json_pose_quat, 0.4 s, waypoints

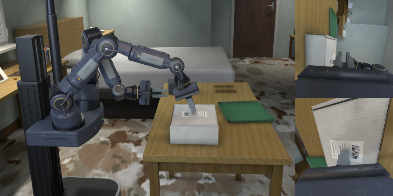R 677 -162 107, 35 0 -94, -94 -1 -35, 0. L 536 -79 164, 96 26 -9, 9 0 100, 13. Base. Camera 693 -1693 643, -14 94 -30, 99 14 -4
{"right": {"position": [0.677, -0.162, 0.107], "rotation": [0.125, -0.698, 0.694, -0.124], "gripper": 0.000}, "left": {"position": [0.536, -0.079, 0.164], "rotation": [0.405, 0.456, 0.581, 0.540], "gripper": 0.013}, "base": [0.000, 0.000, 0.000]}

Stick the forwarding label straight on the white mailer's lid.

{"right": {"position": [0.643, -0.162, 0.096]}, "left": {"position": [0.535, -0.079, 0.165], "rotation": [0.405, 0.455, 0.580, 0.541]}}
